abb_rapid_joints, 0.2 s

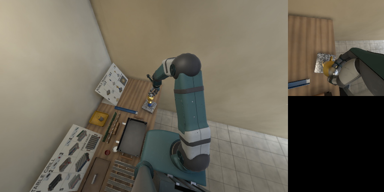R joints -26 44 103 33 73, 483 251 276, -41 44 -80, 54 -58 -60, 24, tips 15 27 124, 21 66 125, 4 66 125. Torso joints 869. Camera 6 190 1026, 51 13 -85, 26 -97 0
MoveAbsJ [-26.4,44.3,103.0,32.8,73.4], vmax, fine, tool0;
g_MoveTo 23.9;
Set_thumb [14.6,26.9,124.2];
Set_index [21.4,65.8,124.9];
Set_middle [4.4,65.7,125.3];
Set_torso [869.1];

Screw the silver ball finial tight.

MoveAbsJ [-27.1,42.5,107.0,30.6,102.0], vmax, fine, tool0;
g_MoveTo 9.2;
Set_thumb [17.3,46.3,118.7];
Set_index [21.0,56.0,122.0];
Set_middle [4.7,59.6,123.0];
